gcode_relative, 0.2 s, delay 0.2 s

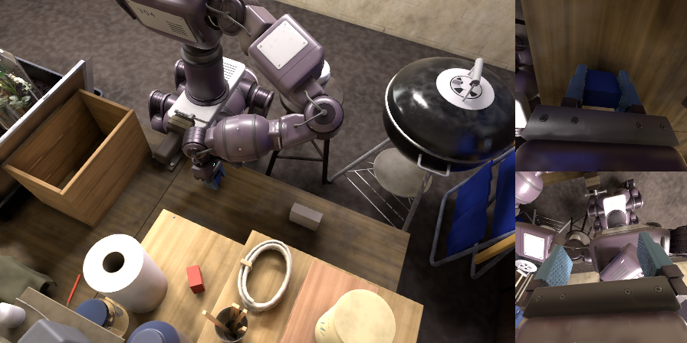R 381 74 634, 0 0 -100, 0 -100 0, 94. L 506 314 38, 0 26 -97, 100 -1 0, 39. Camera 948 637 995, -47 -19 -86, -42 91 2

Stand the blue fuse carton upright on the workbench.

T2 G91 G1 X0.1 Y-0.1 Z-5.2 A0.0 B0.0 C0.0 S29.6
